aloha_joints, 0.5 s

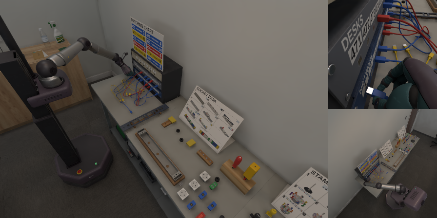R joints -33 86 -14 45 140 -57 -14, 724 171 849, 56 -2 -83, -11 -99 -4, 3, tips 17 34 124, 16 59 125, 6 45 64, -11 42 57, -22 41 52. Torso joints 800. Base. Camera 135 -1226 1842, 41 58 -70, 83 -55 2
[-0.582, 1.503, -0.244, 0.778, 2.443, -0.995, -0.252, 0.03, 0.017, 0.034, 0.124, 0.016, 0.059, 0.125, 0.006, 0.045, 0.064, -0.011, 0.042, 0.057, -0.022, 0.041, 0.052, 0.800, 0.000, 0.000, 0.000]

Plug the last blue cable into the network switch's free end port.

[-0.576, 1.513, -0.240, 0.754, 2.444, -1.005, -0.263, 0.00, 0.017, 0.041, 0.122, 0.017, 0.051, 0.123, 0.006, 0.045, 0.065, -0.011, 0.043, 0.057, -0.021, 0.041, 0.052, 0.800, 0.000, 0.000, 0.000]
